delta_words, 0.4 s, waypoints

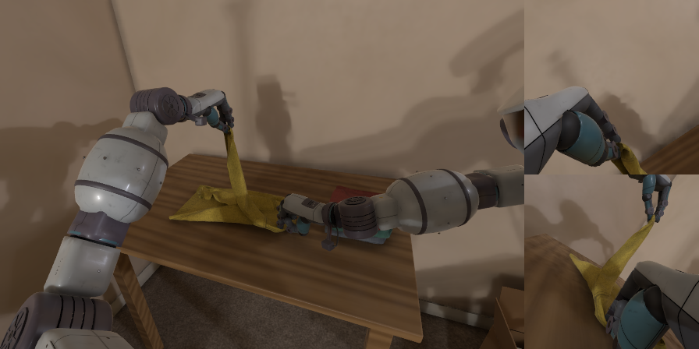R 34 534 655, -40 84 37, -62 -54 57, 0, tips 30 55 100, 26 59 153, 8 54 93. L -123 253 789, 26 81 53, -36 59 -73, 0, tips 21 -50 154, 30 -68 156, 6 -63 155. Base. Camera 551, -3 48 88, 100 5 0

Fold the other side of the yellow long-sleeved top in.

R down 3 tipaway 0t501500501i500496498m500500500 L right 32 down 40 away 62 tipaway 0t502482494i499513495m501507497 B500500500
